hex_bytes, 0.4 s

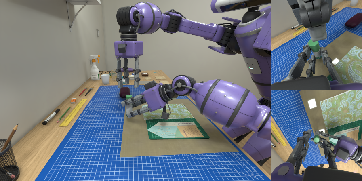R -25 164 612, 1 100 0, 88 0 -47, 49. L -24 270 593, -76 50 41, 48 0 88, 26. Camera 339, 0 31 95, 100 1 0

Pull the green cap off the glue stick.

7E282084E7FF8028149ED8007FE7FF800800800D58
